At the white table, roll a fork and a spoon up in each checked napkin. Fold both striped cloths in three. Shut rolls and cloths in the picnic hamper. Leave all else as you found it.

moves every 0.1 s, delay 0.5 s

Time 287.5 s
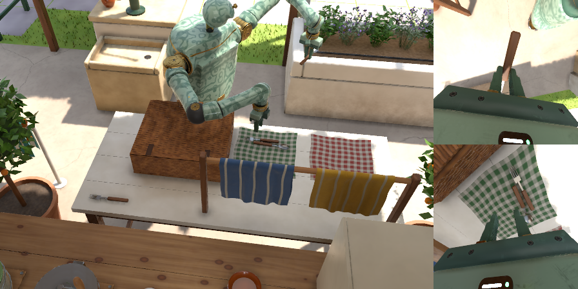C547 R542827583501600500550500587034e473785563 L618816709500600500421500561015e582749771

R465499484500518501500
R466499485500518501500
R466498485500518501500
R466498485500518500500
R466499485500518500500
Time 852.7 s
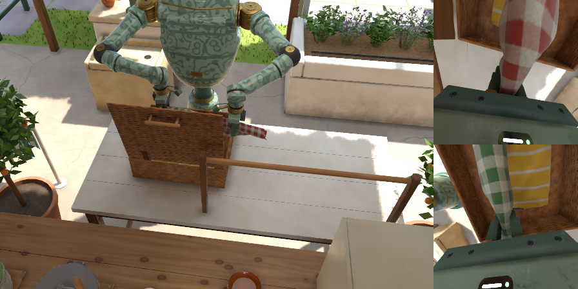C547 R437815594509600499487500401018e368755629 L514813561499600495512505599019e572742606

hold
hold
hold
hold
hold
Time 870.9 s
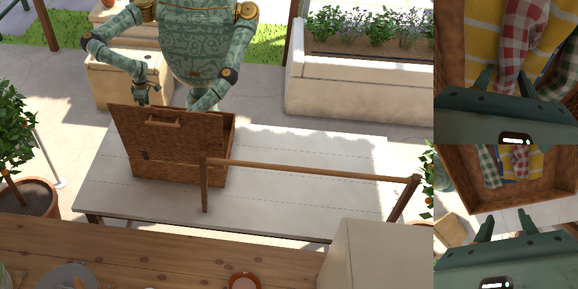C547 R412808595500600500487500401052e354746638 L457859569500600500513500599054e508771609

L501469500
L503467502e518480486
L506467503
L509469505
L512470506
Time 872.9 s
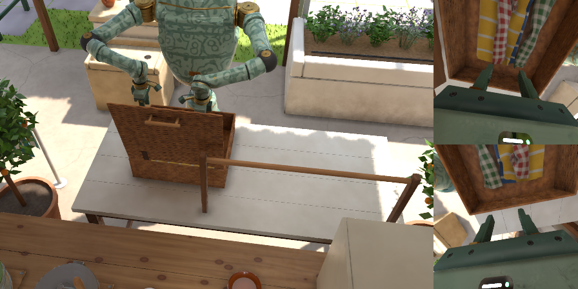C547 R412808595500600500487500401052e354746638 L480811575499600499512501599054e547742598

R500495500e500495501 L500495500e500494500
R500488500e500490502 L500488500e500487501
R500480501e501486503 L500480501e500481502
R500475501e501483503 L500475501e500478502
R500473501e501480502 L500473501e500476502
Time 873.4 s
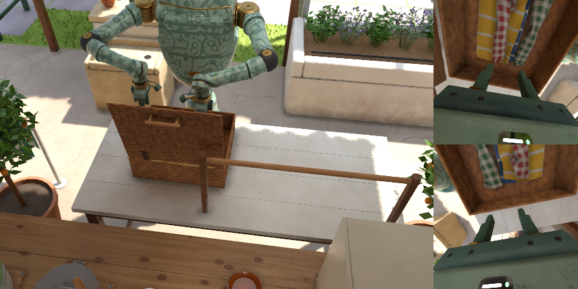C547 R412808595500600500487500401052e354746638 L480810576500600500513500599054e548741598

R500475500e501480502 L500476501e500477502
R500477500e501481502 L500477500e500478502
R500478500e501481502 L500477500e500479502
R500478501e501481502 L500478501e500479501
R500480501e501482502 L500480501e500481501
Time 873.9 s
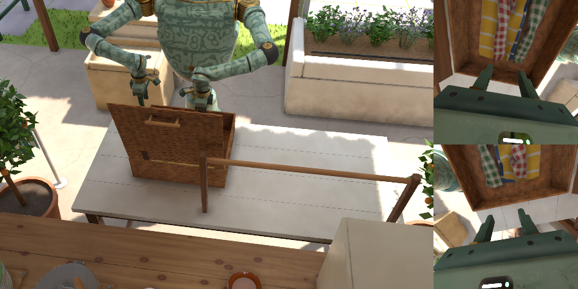C547 R412798595500600500487500401052e354740639 L480801576500600499513501599054e548733599

R500486500e501485502 L500486501e500485502
R500493500e501492501 L500493500
Re500500501
hold
hold
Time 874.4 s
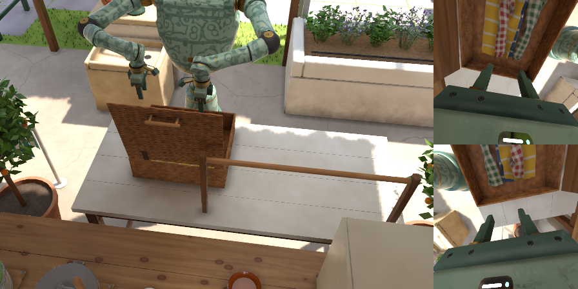C547 R412786595500600500487500401052e354729640 L480788576500600500513500599054e548721599

hold
L501499501
B502504505
B506514514
B510526526
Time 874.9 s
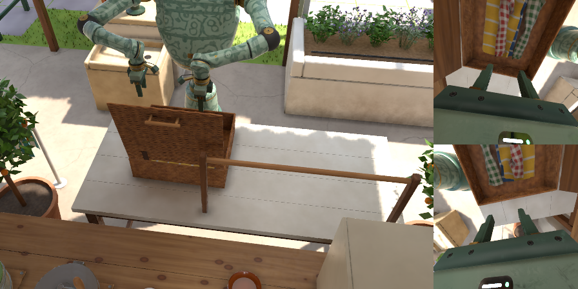C547 R412783595500600500487500401052e355726640 L480786576500600500513500599054e548717600

B514537537
B517546545
B519553551
B521557556
B521558558
B521558557
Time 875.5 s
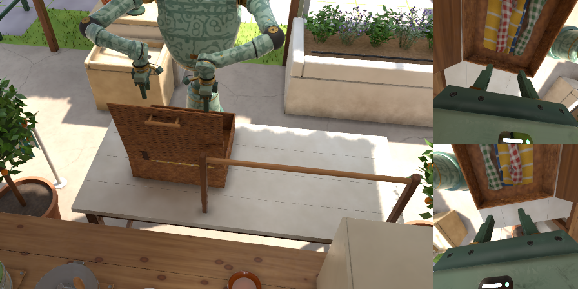C547 R420783590501600500491500400052e362726632 L489785574501600499509501600054e557717600

B519554552
B517548547
L497499502500500500500 B514539539
B511528528
B507517517
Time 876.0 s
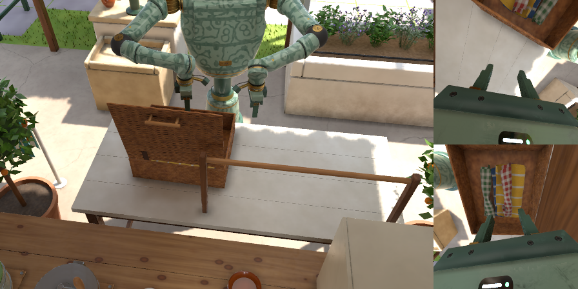C547 R470783569500600500511500401052e404726599 L541785566500600500489500599054e601717606

L496498500
hold
hold
hold
hold
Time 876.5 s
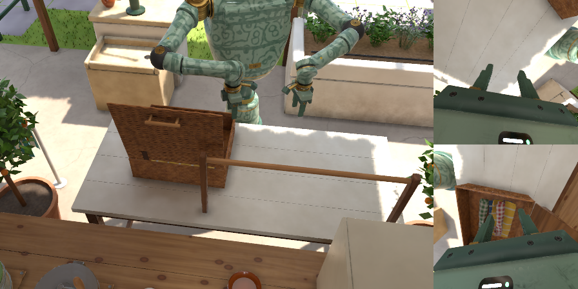C547 R512783560500600500527500404052e442726578 L582786568499600500474500596054e636717617

R498491499499501500492
R491480497499503500500
R484471495498505500500
R481465493498505500492
R480463491498505501500
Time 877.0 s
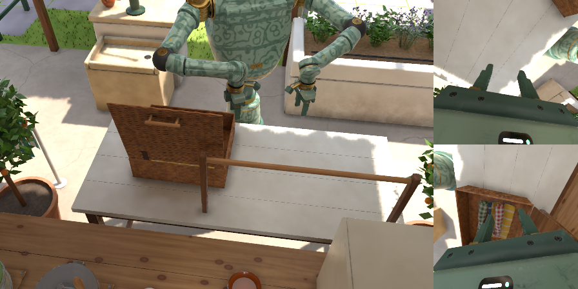C547 R515783559500600500528500404052e445726577 L585785569500600500472500596054e638717618

R480464490498506501494
R478465489497506501500
R476467489497506500500
R475468488499506500500
R474469487500505500500
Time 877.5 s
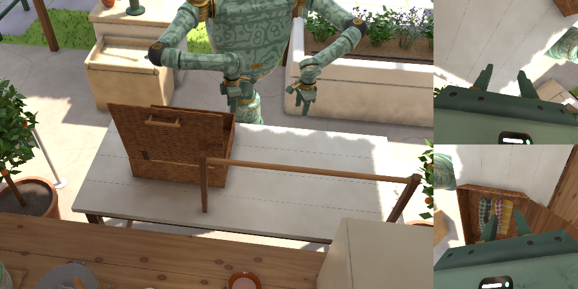C547 R510771557500600497522497403036e440720578 L586785569500600500472500596054e638717618

R474469486500505500500
R473471487500505500500
R472472486500504500500
R471474484500504501500
R470476482501505501500
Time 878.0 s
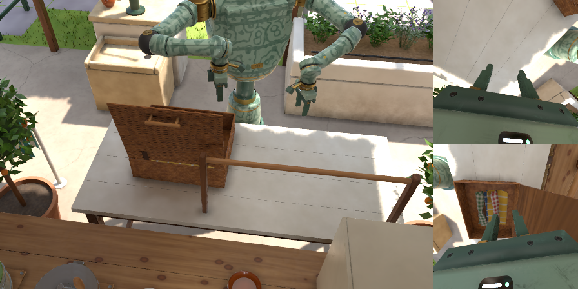C547 R497752550499600494511494401030e432709582 L586785569500600500472500596054e638717618

R470478480501505500500
R470482477500505500500
R469486475500505500500
R470489473501504500500
R472491470501504500500
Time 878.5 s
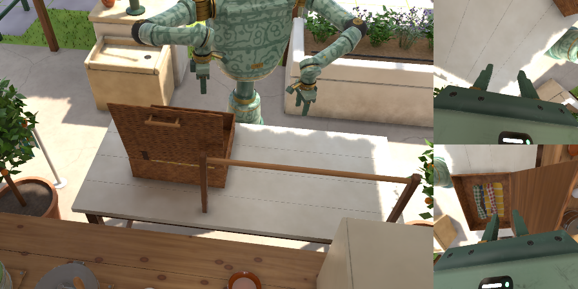C547 R482737542499600494502494400030e426701587 L586785569500600500472500596054e638717618

R474494467500504500500
R474497467500503500500
R477504469500502500500
R481511472
R487513479
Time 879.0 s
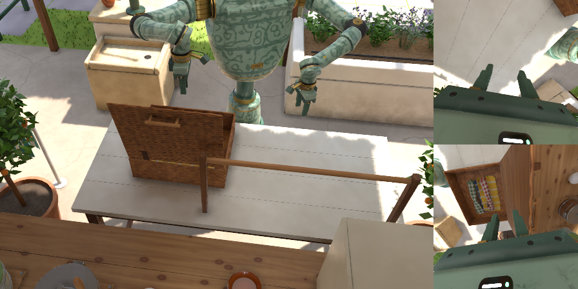C547 R466728531500600496494496400030e426695588 L586785569500600500472500596054e638717618

R493511487
R497507494
hold
hold
hold
